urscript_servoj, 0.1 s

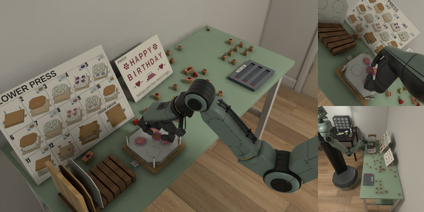R joints -71 23 111 -5 -96 2, 279 557 72, 5 0 -100, 42 91 2, 17, tips 22 31 129, 23 81 131, 8 52 82, -13 49 72. Torso joints 535. Base. Camera -359 512 823, 72 4 -69, 5 -100 -1
servoj([-1.2330, 0.3981, 1.9451, -0.0956, -1.6822, 0.0312])
rq_move(218)
set_thumb([0.022, 0.031, 0.129])
set_index([0.023, 0.081, 0.131])
set_middle([0.008, 0.052, 0.082])
set_ring([-0.013, 0.049, 0.072])
set_torso([0.535])
set_base([0.000, 0.000, 0.0000])

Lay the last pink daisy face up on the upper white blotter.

servoj([-1.2942, 0.3782, 1.9304, -0.1230, -1.6501, 0.0676])
rq_move(226)
set_thumb([0.022, 0.033, 0.128])
set_index([0.023, 0.077, 0.130])
set_middle([0.008, 0.052, 0.081])
set_ring([-0.013, 0.050, 0.072])
set_base([0.000, 0.000, 0.0004])
